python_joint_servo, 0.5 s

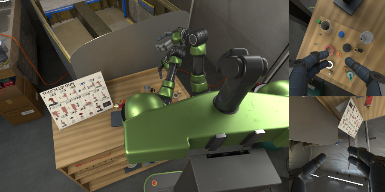R joints -17 44 115 12 -89 -120, 633 78 1430, 25 82 -51, -97 23 -9, 45, tips 0 -32 146, 12 31 146, -12 31 147. L joints -26 43 73 -35 -104 -139, 639 25 1120, -23 12 -96, 82 55 -13, 33, tips 0 26 145, 12 -25 147, -12 -25 147. Torso joints 736. Base. Camera -227 247 2066, 61 -6 -79, -11 -99 -1
right.servo_j([-0.303, 0.761, 2.015, 0.216, -1.547, -2.093])
right.gripper.move(0.045)
right.move_thumb(0.000, -0.032, 0.146)
right.move_index(0.012, 0.031, 0.146)
right.move_middle(-0.012, 0.031, 0.147)
left.servo_j([-0.445, 0.753, 1.275, -0.613, -1.824, -2.422])
left.gripper.move(0.033)
left.move_thumb(0.000, 0.026, 0.145)
left.move_index(0.012, -0.025, 0.147)
left.move_middle(-0.012, -0.025, 0.147)
torso.move(0.736)
base.move(0.000, 0.000, 0.000)

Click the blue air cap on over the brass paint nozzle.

right.gripper.move(0.046)
right.move_middle(-0.012, 0.030, 0.146)
left.servo_j([-0.405, 0.459, 1.527, -0.707, -1.813, -1.982])
left.move_middle(-0.012, -0.024, 0.147)
